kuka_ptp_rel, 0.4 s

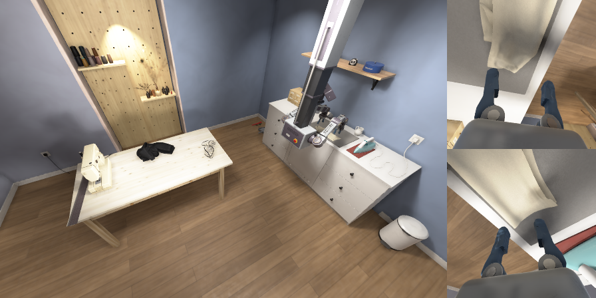R joints 130 -7 15 61 21 -68 -71, 512 -135 108, 1 0 -100, 92 -39 1, 41. L joints 132 -10 19 60 22 -70 -92, 501 92 123, 0 0 -100, -100 2 0, 71. Torso joints 399. Base. Camera -1386 -949 1303, 34 66 -68, 89 -46 0

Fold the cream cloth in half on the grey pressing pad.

R: PTP_REL {A1 -11.59, A2 -2.86, A3 -6.10, A4 -15.67, A5 -8.52, A6 -3.00, A7 -8.68}
R: GRIP(26.2)
L: PTP_REL {A1 -12.19, A2 -2.20, A3 -5.28, A4 -14.18, A5 -2.93, A6 1.74, A7 0.53}
L: GRIP(26.1)
